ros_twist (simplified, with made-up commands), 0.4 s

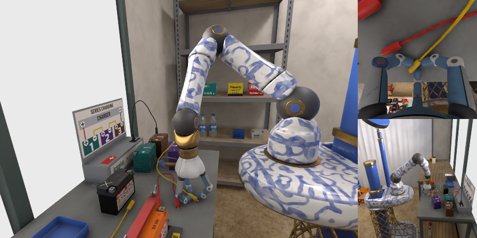R 387 67 0, -6 1 -100, -68 -73 3, 17, tips 0 -17 132, 15 8 132, -14 9 133. Base. Camera 392 566 393, 5 -97 -26, -100 -4 -4

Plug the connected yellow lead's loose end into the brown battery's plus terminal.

twist: {linear: {x: 0.000, y: 0.000, z: 0.000}, angular: {x: 0.00, y: 0.00, z: 0.00}}
gripper: {position: 0.004}
thumb: {thumb_x: 0.000, thumb_y: 0.010, thumb_z: -0.010}
index: {index_x: -0.017, index_y: -0.010, index_z: -0.013}
middle: {middle_x: 0.018, middle_y: -0.011, middle_z: -0.015}
cmd_vel: {linear: {x: 0.000, y: 0.000}, angular: {z: 0.000}}
